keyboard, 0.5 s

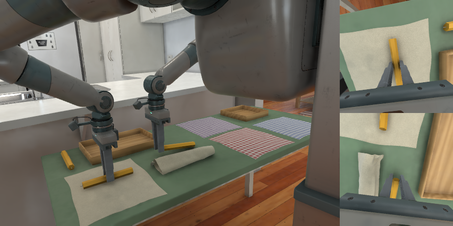R -62 374 880, 0 100 0, -51 0 86, 24. L -227 394 707, 0 100 0, -52 0 86, 24. Base. Camera 413, -1 25 97, 100 5 0

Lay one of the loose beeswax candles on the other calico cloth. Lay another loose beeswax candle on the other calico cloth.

R> a1 f9 w2 x5 L> x5
